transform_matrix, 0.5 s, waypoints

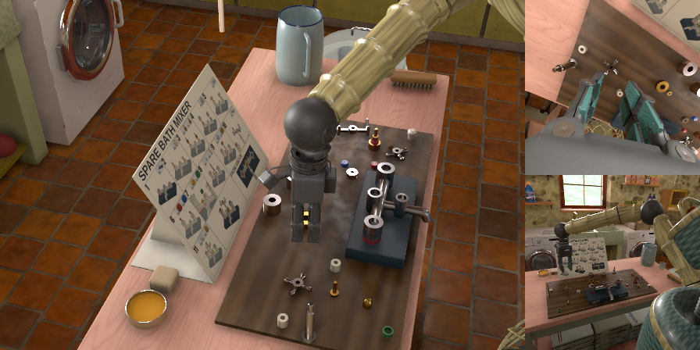R 782 125 1042, -1 0 -100, 0 -100 0, 38. Base. Camera 796 1008 1925, 6 -75 -65, -100 -7 0
matrix: 1.000 0.000 -0.006 0.782 0.000 -1.000 -0.001 0.125 -0.006 0.001 -1.000 1.042; gripper: 0.038
base: 0.000 0.000 0.000

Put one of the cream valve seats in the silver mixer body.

matrix: 1.000 0.000 0.001 0.816 0.000 -1.000 0.005 0.223 0.001 -0.005 -1.000 0.933
